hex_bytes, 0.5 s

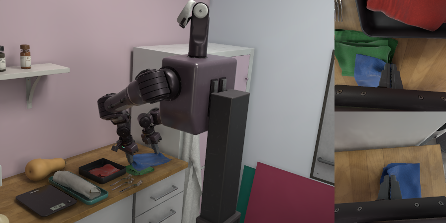R -12 789 1929, 37 91 16, 73 -18 -66, 2. L -148 789 1785, 16 94 31, -77 -7 63, 2. Base. Camera 1708, 2 27 96, 100 -6 0

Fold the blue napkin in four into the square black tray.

8007FF807800800800E8F7FB803807800800800D8F800800800
